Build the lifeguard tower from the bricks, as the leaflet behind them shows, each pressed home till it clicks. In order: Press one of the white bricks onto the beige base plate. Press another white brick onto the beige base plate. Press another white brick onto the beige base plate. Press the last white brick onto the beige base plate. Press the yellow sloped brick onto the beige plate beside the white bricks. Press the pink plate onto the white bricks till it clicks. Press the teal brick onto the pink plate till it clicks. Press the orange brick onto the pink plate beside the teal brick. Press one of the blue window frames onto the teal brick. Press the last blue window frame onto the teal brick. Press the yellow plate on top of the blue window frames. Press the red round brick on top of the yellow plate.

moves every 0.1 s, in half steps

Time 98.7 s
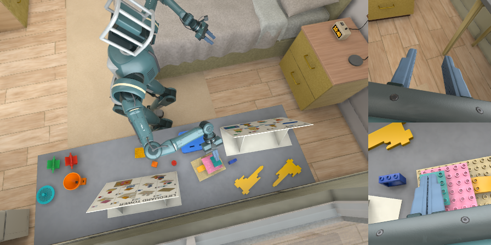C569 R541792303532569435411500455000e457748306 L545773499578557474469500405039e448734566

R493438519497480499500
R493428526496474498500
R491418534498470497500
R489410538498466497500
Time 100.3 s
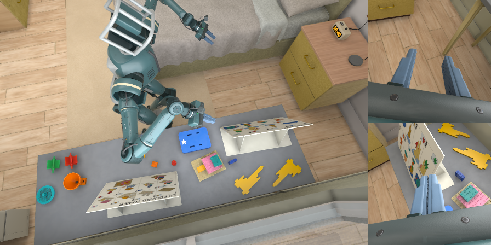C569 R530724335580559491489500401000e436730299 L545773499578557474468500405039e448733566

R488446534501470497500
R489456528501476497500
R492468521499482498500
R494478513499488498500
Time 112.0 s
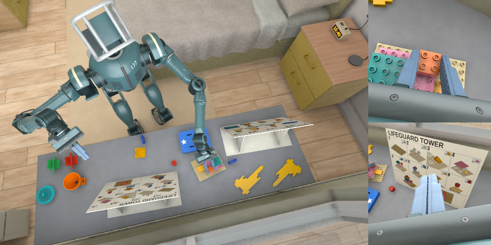C569 R394713290555557440426500432000e306728336 L532802289531568434409500458030e513754400

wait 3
L497502499
L497506499500502500500
L500508500
L501508502
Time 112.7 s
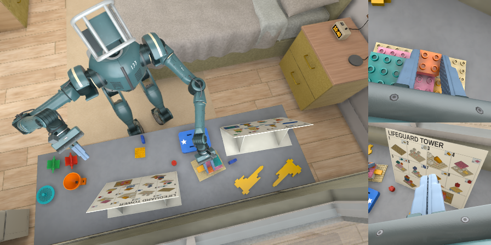C569 R394713290555557440426500432000e306728336 L531803289530568434409500459030e513755400

L500510500
L501518502503498501500
L503524505506498501500
L503532505
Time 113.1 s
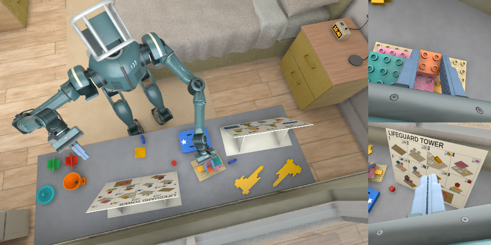C569 R393713291555557440426500432000e306728336 L531803289531568434409500458030e512755400

L504538507508498502500
L504534507
hold
hold
L502518503503500501510
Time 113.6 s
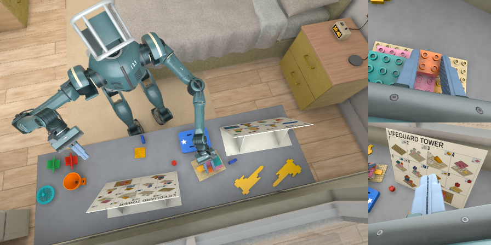C569 R393713291556557440426500432000e306728336 L531804289531568434409500458030e512755400

L500504500500500500509
L499498498
hold
hold
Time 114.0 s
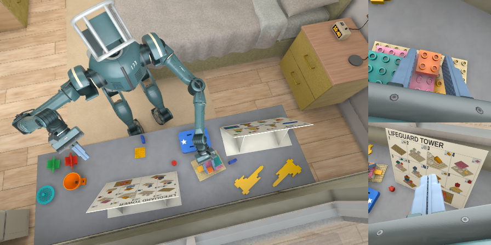C569 R394713290555557440426500432000e306728336 L531804289531568434409500458039e512755400

L500500500
hold
hold
L500490500
L500478500
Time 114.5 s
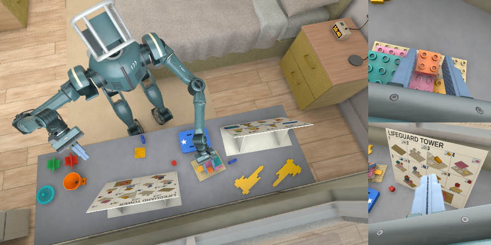C569 R394713290555557440426500432000e306728336 L531803289531568434409500458039e512755400

L492470503500504500500
L481470507500508500500
L465478515497518499500e528488530
L450490522497524499500
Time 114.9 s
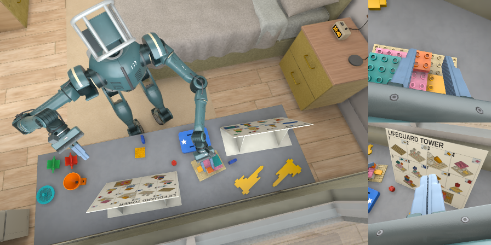C569 R394713290555557440426500432000e306728336 L528798290528568432407500462039e516752404

L463498516500518500500
hold
hold
hold
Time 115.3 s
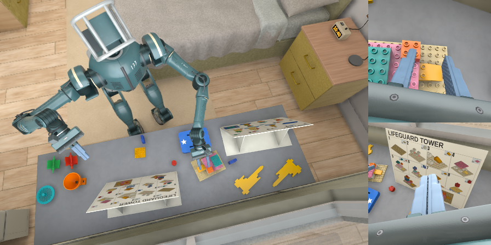C569 R393713290555557440426500432000e306728336 L522797293521568429404500472039e518752406

L466500514497516499531
L433500528497532499500
L419500537497538499500
L418500535497538499500
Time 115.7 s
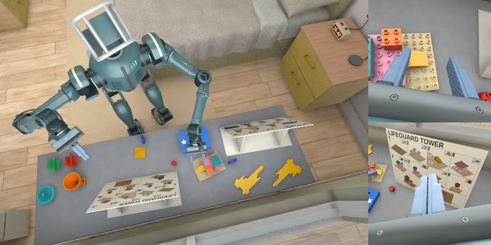C569 R394713290555557440426500432000e306728336 L511797298508566425400501490059e522753412

L418502535498538501500
L418502535497538502500
L419500537497538502500e513492520
L419500537497538502500
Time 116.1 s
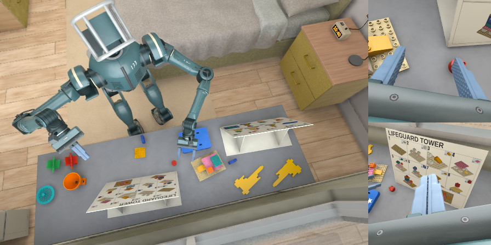C569 R394713290555557440426500432000e306728336 L493797305486565425402500519070e525753418

L419500537496538500500
L420502539498538501500
L420502539498538501500
L420500539497538502500
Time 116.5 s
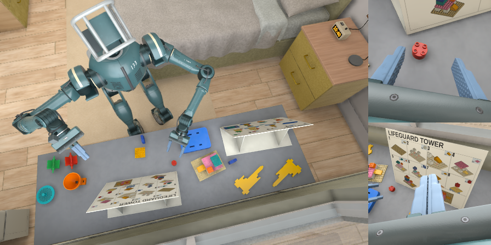C569 R394713290555557440426500432000e306728336 L476797314465563431411500546070e526752420

L419502540497538502500
L420502541498538501500
L420502541499540503500
L421500540498540504500
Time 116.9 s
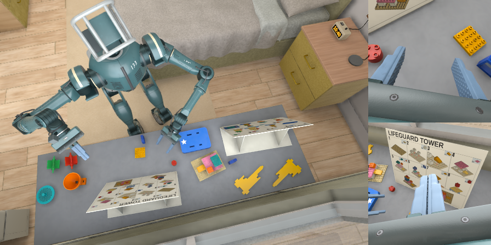C569 R393713290555557440426500432000e306728336 L458798323445561443428500569070e525755420

L421500540497538502500
L421500540497538502500
L422502542499538503500e484514479
L427502542499536503500
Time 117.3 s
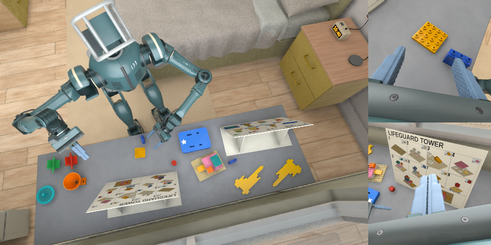C569 R394713290555557440426500432000e306728336 L441798332430559460450500587070e522758416

L435500536499532503500
L447500529499526503500
L463502521498518501500
L476502515500512500500
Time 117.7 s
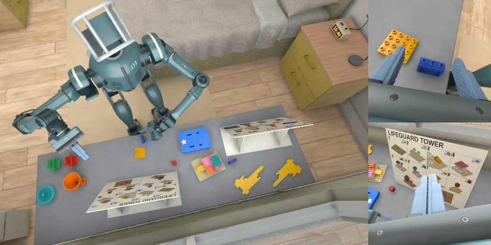C569 R393713290555557440426500432000e306728336 L430798338422558474468500595070e519761412

L488500507
L496500500500502500500
hold
hold
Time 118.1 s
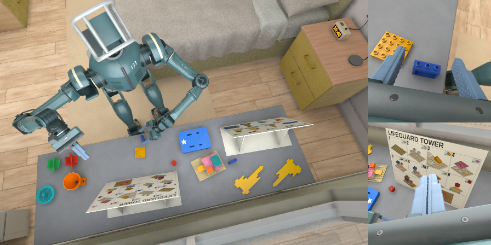C569 R394713290555557440426500432000e306728336 L428798339422558476471500596070e518762411

L494512499501502502500
L488528500501504502500
L488538500
L493540500500502500500
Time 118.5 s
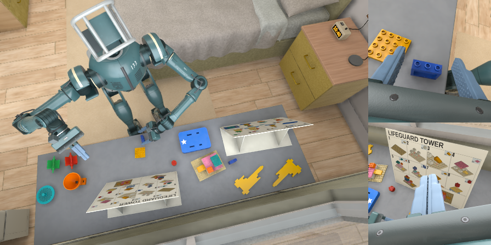C569 R394713290555557440426500432000e306728336 L426803339421557478473499596070e516765411

L497534499
L500524500
L502512499
L500504500
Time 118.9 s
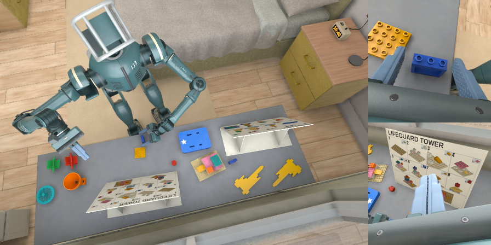C569 R394713290555557440426500432000e306728336 L426808339421557479474500596070e515768411

hold
hold
L500500500500500500464
hold
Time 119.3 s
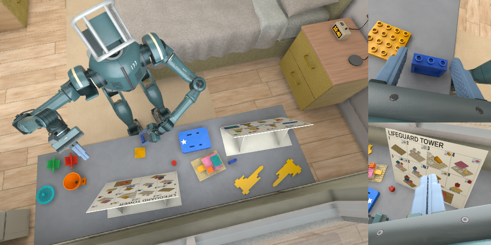C569 R394713290555557440426500432000e306728336 L426809339421557479474500596064e515768411

hold
hold
hold
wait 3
L500490500
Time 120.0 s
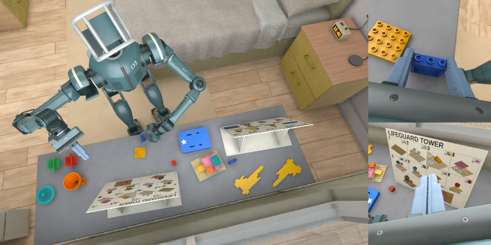C569 R394713290555557440426500432000e306728336 L426809339421557478474500596047e515768411

L502478499
L507468496500498500500
L515464490500492500500
L537468479501484497500
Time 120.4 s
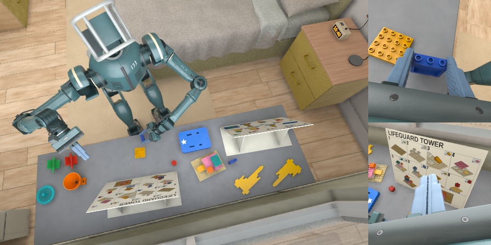C569 R394713290555557440426500432000e306728336 L428803338421557476471500596047e517764411

L557478471501476497500
L577478468502468499500
L589472469502464499500
L598468468499462498500e534460538
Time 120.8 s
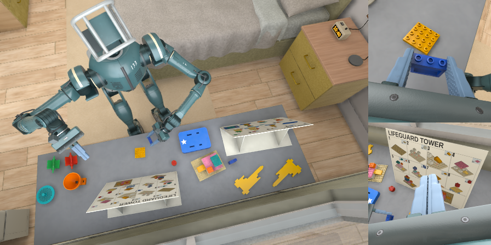C569 R394713290555557440426500432000e306728336 L443797331429559460450499587047e523759417

L599470470499464498500
L601472472502464499500
L602472471502462499500
L605476471500462500500
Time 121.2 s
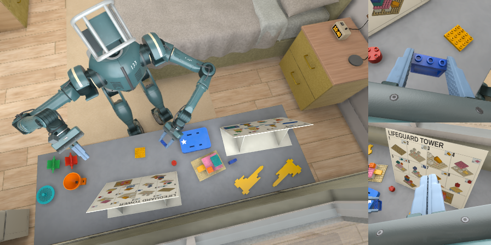C569 R394713290555557440426500432000e306728336 L465791325444560443428499570047e528751425

L605478471500464500500
L606480473499464498500
L606482473499462498500
L607486475498462501500
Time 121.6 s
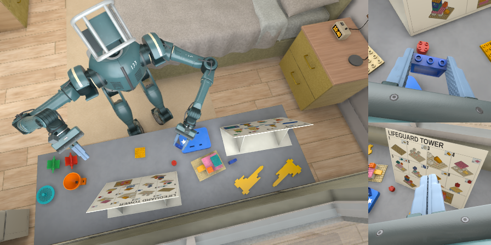C569 R393713290555557440426500432000e306728336 L488786319462559429412500547047e531747430

L606486473498464501500
L604488474500464500500
L600490475500462500500e502482496
L593494474499462498500
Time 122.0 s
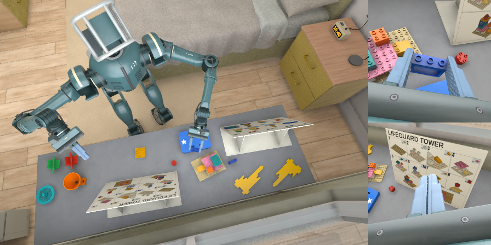C569 R394713290555557440426500432000e306728336 L511784313482559421402499521047e532745431

L583496474499462498500
L569500478500464500500
L558502482500466500500
L546504487500466500500
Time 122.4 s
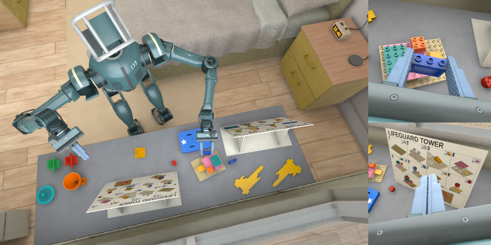C569 R394713290555557440426500432000e306728336 L526783309504558419400500495047e531744428

L542502492500466500500
L539502494500464500500
L537504498499464498500
L531512500499470498500
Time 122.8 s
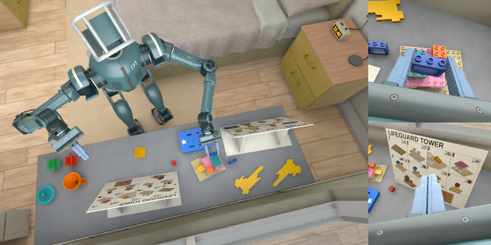C569 R394713290555557440426500432000e306728336 L535784307526558423405500469047e529747425

L523520499497478499500
L513528499500486500500
L504526500
L500516500500500500500
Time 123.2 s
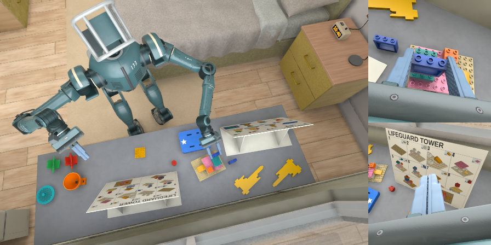C569 R394713290555557440426500432000e306728336 L538789307534558426409500458047e528750423

hold
hold
hold
L502506499
